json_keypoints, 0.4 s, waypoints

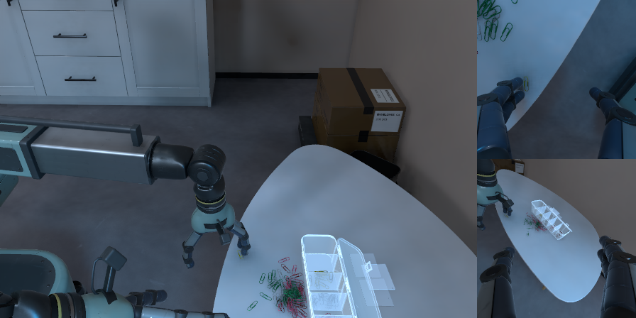R 662 -220 646, 75 43 -50, 65 -63 43, 126, tips 0 -75 146, 12 74 147, -12 74 147. L 682 64 442, 4 1 -100, -93 -35 -5, 103, tips 0 61 146, 12 -59 147, -12 -59 147. Camera 743 -559 1144, -2 81 -58, 100 2 0
{"right": {"points": [572.1, -272.3, 706.7, 614.5, -174.6, 615.1, 709.4, -266.2, 677.9], "thumb": [0.0, -74.9, 145.6], "index": [11.5, 73.6, 146.7], "middle": [-11.5, 73.6, 146.7]}, "left": {"points": [676.9, 62.2, 562.0, 624.5, 42.1, 439.4, 739.7, 85.5, 445.0], "thumb": [0.0, 61.3, 145.9], "index": [11.5, -59.1, 146.8], "middle": [-11.5, -58.8, 146.9]}}

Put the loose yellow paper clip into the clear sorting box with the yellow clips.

{"right": {"points": [571.8, -271.7, 706.7, 614.2, -174.1, 615.0, 709.2, -265.6, 677.9]}, "left": {"points": [691.1, 68.2, 574.5, 648.7, 52.7, 453.1, 740.2, 85.2, 455.9], "thumb": [0.0, 51.1, 145.0], "index": [11.5, -40.2, 141.3], "middle": [-11.5, -40.9, 141.9]}}
